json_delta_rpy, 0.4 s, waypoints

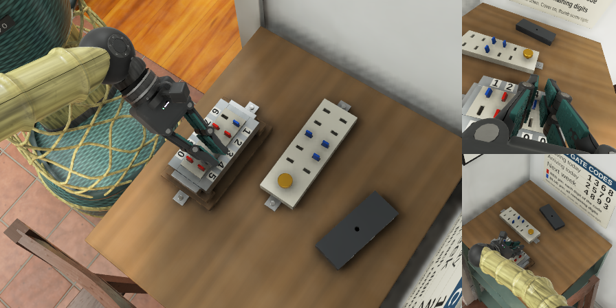R 640 156 89, 72 18 -66, 24 -97 0, 14. Camera 954 64 858, -34 14 -93, 62 77 -11

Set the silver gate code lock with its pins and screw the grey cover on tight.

{"arm": {"position": {"x": 13.8, "y": 31.3, "z": 19.5}, "rotation": {"roll": -0.1, "pitch": 0.0, "yaw": 0.0}}}
